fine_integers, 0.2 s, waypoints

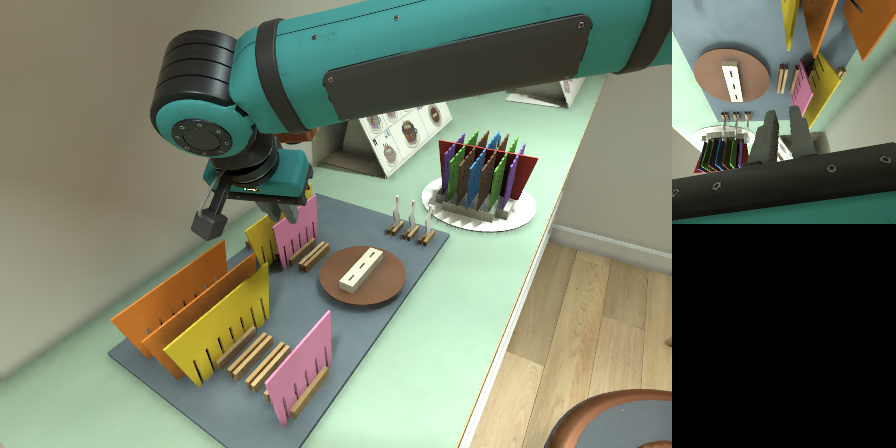R 740 20 165, 5 -50 -86, 99 10 0, 14. Camera 502 420 462, 31 -76 -57, -94 -34 -5
73962,2050,16506,18165,20080,-4904,1431

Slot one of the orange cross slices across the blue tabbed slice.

77749,8253,16352,20374,18266,-5522,1431
